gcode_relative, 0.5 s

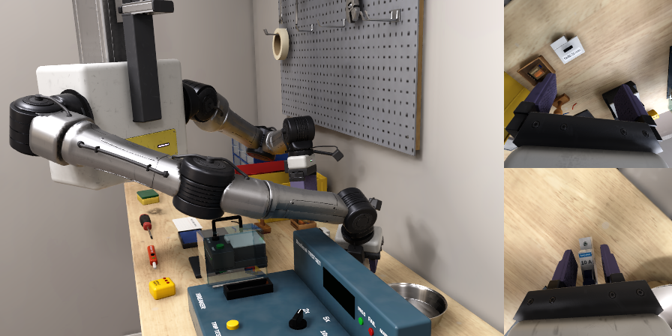R 548 210 52, -10 47 -88, 98 20 0, 40. L 310 363 149, 13 -8 -99, 23 -97 11, 94. Base. Camera 989 -787 537, -58 78 -23, 81 59 -5

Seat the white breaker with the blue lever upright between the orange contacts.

T1 G91 G1 X0.3 Y0.3 Z-3.9 A-0.4 B-0.2 C0.0 S0.2
